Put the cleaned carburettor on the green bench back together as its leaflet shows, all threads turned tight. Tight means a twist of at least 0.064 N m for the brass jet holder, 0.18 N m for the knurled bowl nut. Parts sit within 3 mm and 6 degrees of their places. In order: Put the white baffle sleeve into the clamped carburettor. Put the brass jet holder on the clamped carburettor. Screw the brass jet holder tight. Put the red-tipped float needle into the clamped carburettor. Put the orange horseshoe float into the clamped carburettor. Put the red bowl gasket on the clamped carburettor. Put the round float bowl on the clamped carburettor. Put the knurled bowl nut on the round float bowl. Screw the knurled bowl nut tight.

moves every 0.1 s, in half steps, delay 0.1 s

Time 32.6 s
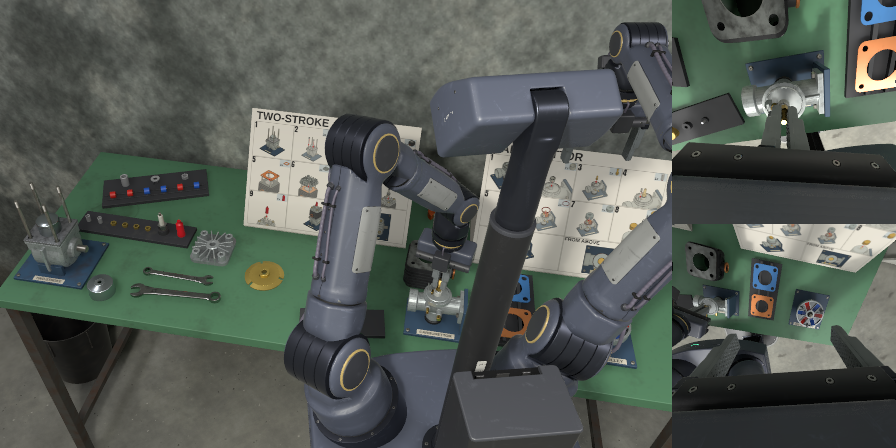C544 R625686486500600500599500510110e629640409 L560760471500600500587500450006e511648440

L498498498500610500500
L498498498500614500500
L498498498500612500500
L496498497500610500500
L496498497500612500500
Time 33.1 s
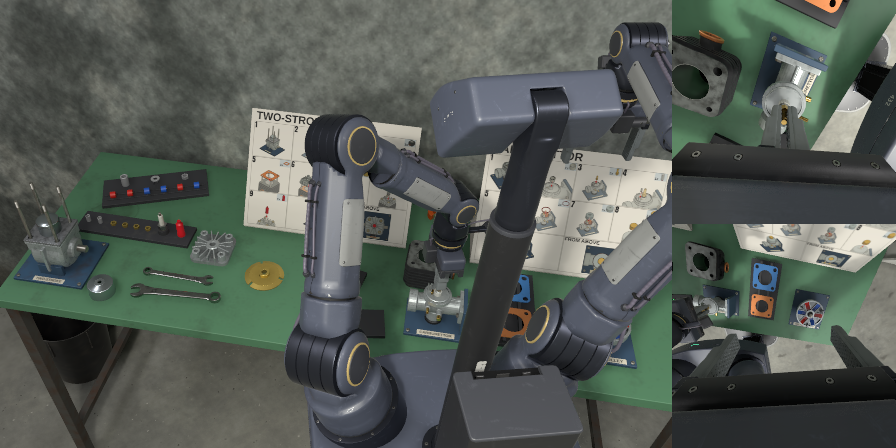C544 R625686486500600500599500510110e629640409 L560760471500600500501500400006e504652447

L496498497500610500500
L496498497500612500500
L498498498502612500500
L498498498502612500500
L498498498500610500500
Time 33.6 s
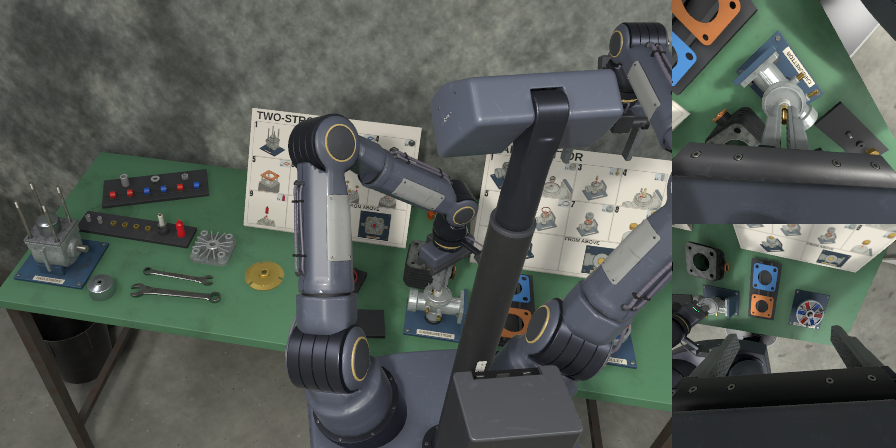C544 R625686486500600500599500510110e629640409 L560760471500600500414500449006e497658454

L498498498500610500500e474532526
L498498498500612500500
L498498498500614500500
L498498498500614500500
L498498498500610500500
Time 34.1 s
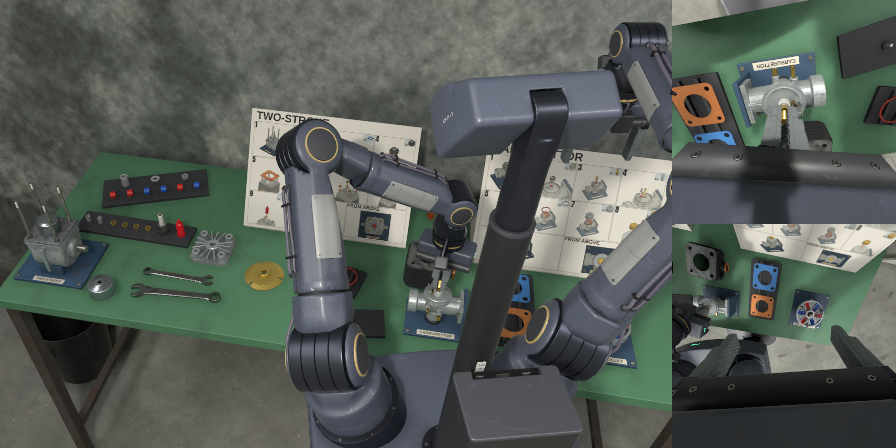C544 R625686486500600500599500510110e629641409 L559760471500600500413500549006e491666460

L498498498500606500500
L498498498500564500500
L498496498500524500500
hold
hold
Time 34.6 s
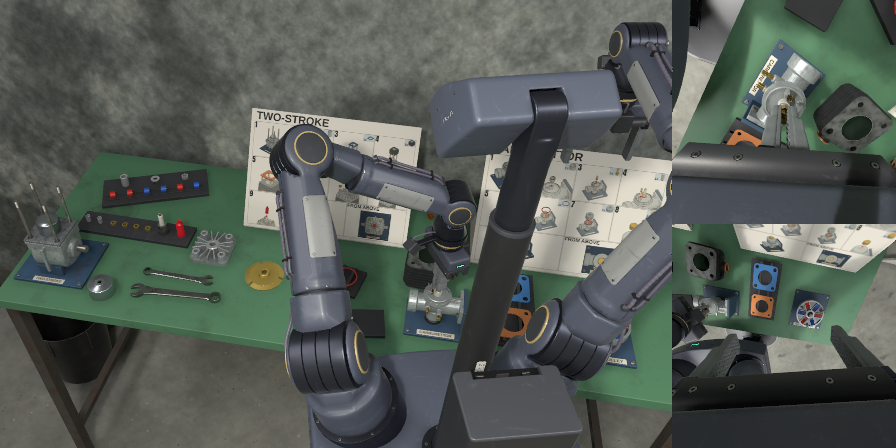C544 R625686486500600500599500510110e629641409 L559760471500600500465500594006e488671464

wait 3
L498494498
hold
hold
L498494498500500500510
L498494498500500500509
hold
hold
L498500498500476500500
L498500498500432500500
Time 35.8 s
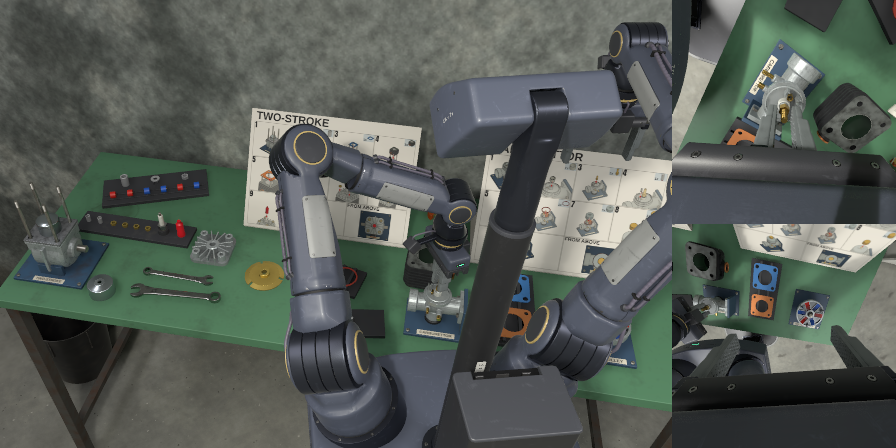C544 R625686486500600500599500510110e629640409 L559760471500600500465500594016e487671464

L499500496500400500500
L499498496500388500500e515472482
L498498498500388500500
L498498500500388500500
L500498498500390500500
